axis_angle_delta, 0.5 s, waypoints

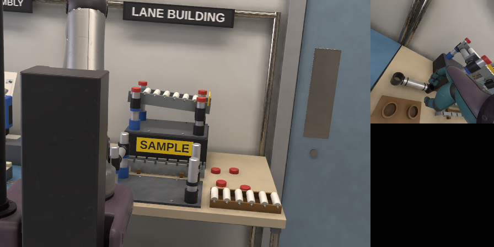R 628 98 978, 13 -6 -99, 93 -33 14, 38, tips 15 20 124, 24 73 126, 6 73 125, -10 40 66, -21 39 60. Camera -931 -210 1408, 97 -1 -23, 1 -100 7

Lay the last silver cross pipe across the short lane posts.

position: 5.3 0.7 -4.9; rotation: 0.02 -0.01 1.00 16.2; gripper: 3.8; thumb: 0.0 0.0 0.0; index: 0.0 0.0 0.0; middle: 0.0 0.0 0.0; ring: 0.0 0.0 0.0; little: 0.0 0.0 0.0
